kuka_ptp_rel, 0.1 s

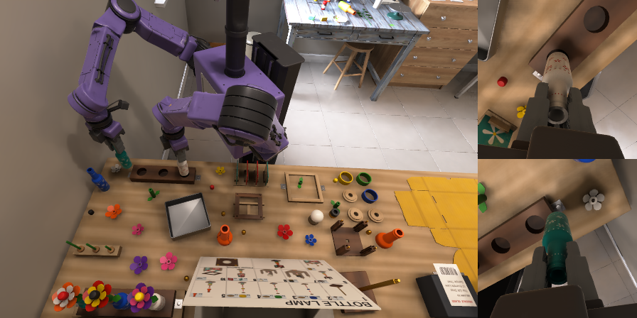R joints 129 19 57 96 -28 -86 46, 482 -47 178, 0 0 -100, 63 -78 0, 21. L joints 153 21 51 135 -28 -62 95, 298 65 150, 0 0 -100, 3 -100 0, 20. Torso joints 650. Base. Camera 386 578 833, -32 -48 -81, -87 49 5

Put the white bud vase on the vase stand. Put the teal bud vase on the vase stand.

R: GRIP(14.7)
L: PTP_REL {A1 -0.24, A2 -0.31, A3 -0.25, A4 0.04, A5 -0.51, A6 0.57, A7 -0.01}
L: GRIP(14.5)
